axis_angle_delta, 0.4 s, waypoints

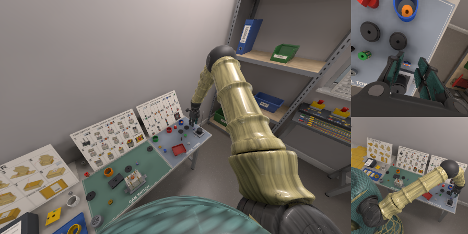R 803 -468 66, 0 0 -100, 37 -93 0, 38. Base. Camera 129 -31 838, 70 -27 -66, -36 -93 0

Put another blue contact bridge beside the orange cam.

position: 0.0 0.1 -1.0; gripper: 3.1
base: 0.0 0.0 0.0
